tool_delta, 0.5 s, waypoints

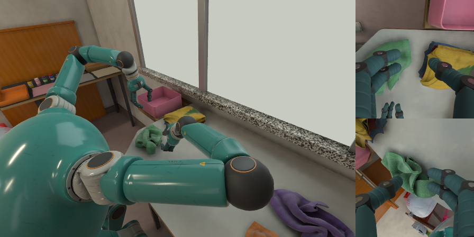R -97 523 612, -43 71 57, -6 60 -79, 36, tips 0 -26 145, 12 26 146, -12 27 146. L -207 434 813, 16 98 13, 75 -21 63, 40, tips 0 29 146, 12 -28 146, -12 -28 147. Base. Camera 598, -4 56 83, 100 8 0

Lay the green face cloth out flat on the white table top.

R496493504493505535493t500504499i500495499m500495499 L500500500500500500501t500500500i500500500m500499500 B500500500
